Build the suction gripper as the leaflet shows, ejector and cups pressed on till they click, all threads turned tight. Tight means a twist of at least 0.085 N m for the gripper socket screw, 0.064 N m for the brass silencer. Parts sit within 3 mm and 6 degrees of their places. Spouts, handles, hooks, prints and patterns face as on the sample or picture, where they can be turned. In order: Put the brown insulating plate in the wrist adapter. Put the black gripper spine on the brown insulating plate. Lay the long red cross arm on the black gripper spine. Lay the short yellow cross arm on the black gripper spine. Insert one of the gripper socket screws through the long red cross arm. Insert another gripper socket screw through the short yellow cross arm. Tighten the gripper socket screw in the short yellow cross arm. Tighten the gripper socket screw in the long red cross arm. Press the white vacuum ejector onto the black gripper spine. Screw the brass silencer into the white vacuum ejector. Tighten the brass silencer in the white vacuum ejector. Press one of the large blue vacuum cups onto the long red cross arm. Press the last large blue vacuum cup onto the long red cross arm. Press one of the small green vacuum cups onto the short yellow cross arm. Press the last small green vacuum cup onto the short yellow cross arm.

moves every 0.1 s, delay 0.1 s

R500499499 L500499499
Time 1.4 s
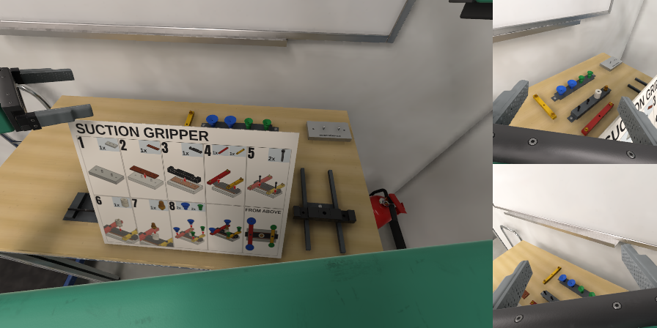C555 R547528342440526575579505562110e645578289 L421570335575530560561505421110e363625246

R500498499 L500498499
R500494498e500495501 L500493499e500494501
R500488498e500489500 L500487499e501488500
R500482498e500483500 L500482498e501482499
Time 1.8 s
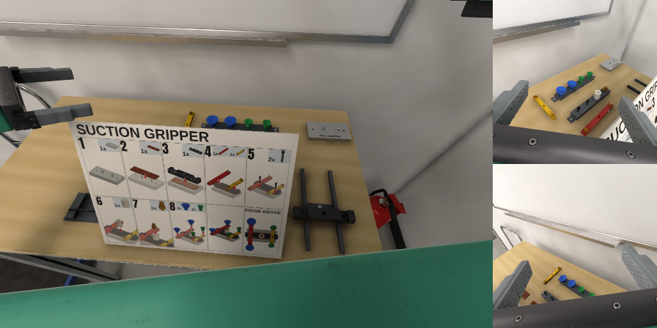C555 R547528342440527575579505562110e645578289 L421569335575530560561505421110e363625247

R500477498e499479501 L500478498e500479500
R500473499e498476504 L500473499e498475503
R500472499e498475504 L500472499e498474504
R500474499e499476503 L500474499e499476503
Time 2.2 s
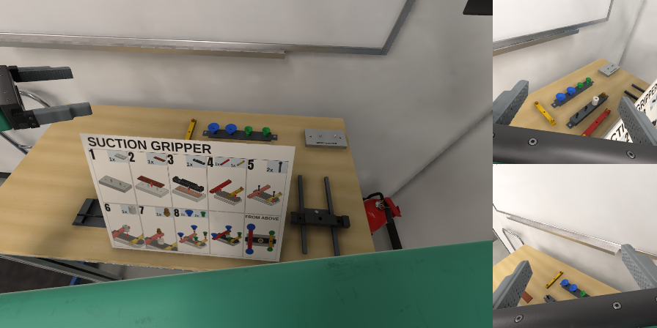C555 R547526342439527575579505562110e645578290 L421568335575530559561505421110e362625247

R500476499e499478501 L500477499e500478501
R500477499e499479501 L500478499e500478500
R500477498e500479500 L500477499e500478500
R500478498e500479500 L500477498e501479501
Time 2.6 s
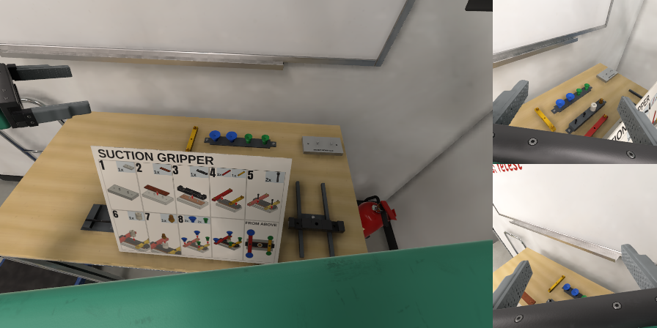C555 R547526342439527575579505562110e645577290 L421568335575530560561505421110e362624247

R500478499e500479500 L500477498e500479501
R500479499e500481500 L500480499e500480500
R500479499e499481500 L500480499e500480500
R500479498e499481500 L500479499e501480500
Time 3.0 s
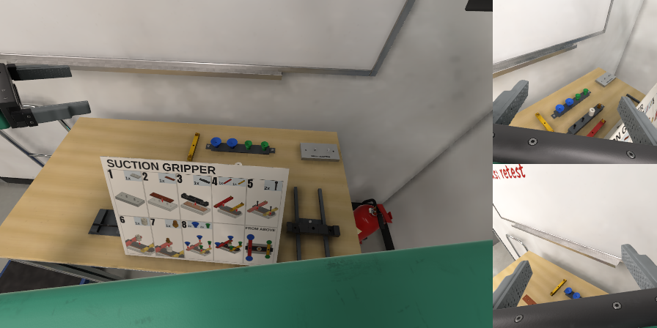C555 R547526342439527575579505562110e645577290 L421568335575530560561505421110e362624247

R500478498e500480500 L500478499e501479501
R500478498e500480500 L500478499e501479500
R500477499e500479500 L500477498e500478500
R500477499e500479500 L500477498e500478500
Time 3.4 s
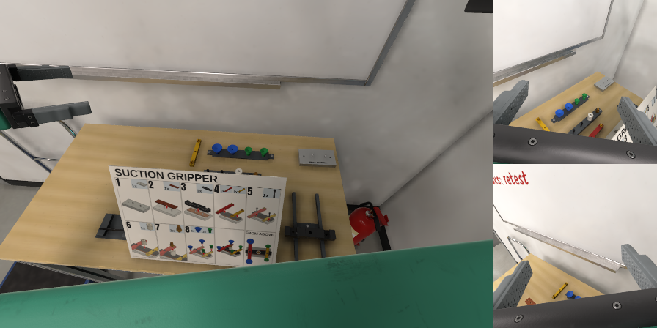C555 R547527342439527575579505562110e645577290 L421568335575530560561505421110e362624247

R500480498e500480499 L500480499e501480499
R500485498e501484496 L500485499e503483497
R500490498e501490497 L500490499e502490498
hold
